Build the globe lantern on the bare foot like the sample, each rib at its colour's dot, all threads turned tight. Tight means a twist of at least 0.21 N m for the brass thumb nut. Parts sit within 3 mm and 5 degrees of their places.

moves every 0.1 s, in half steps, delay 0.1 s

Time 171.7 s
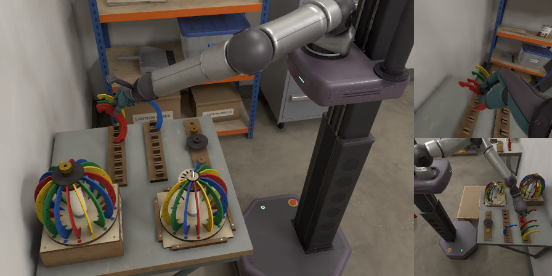C541 R433697500450586494478494597000t515539624i525553626m506554625r490538559l479539555e529605438

R608504428500426500500e525418498
R604506429500422500500
R598508430500420500500
R591506433500418500500
R591506435500418500500e493490509
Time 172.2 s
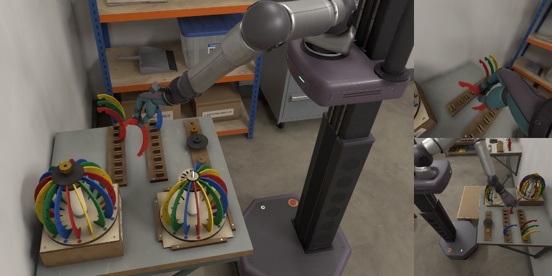C541 R454697483459587472433493574000t515539624i525553626m506554625r490538559l479539555e535590437

R591504435500418500500e493504505
R594504431500418500500e499516496
R596506428500418500500e501522492
R601508424500422500500e511528483
R599510422498432500500e520526477
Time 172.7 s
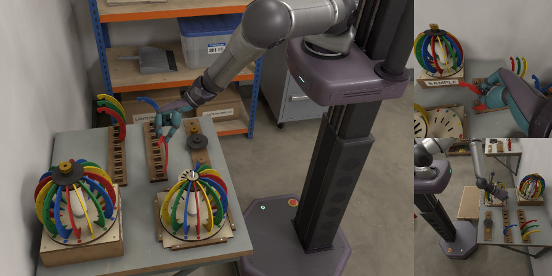C541 R475699467483587454403493522000t515539624i525553626m506554625r490538559l479539555e535590437

R579516433498450500500e524526473
R553526447500470500500
R525528469500484500500
R510528485
R503520496
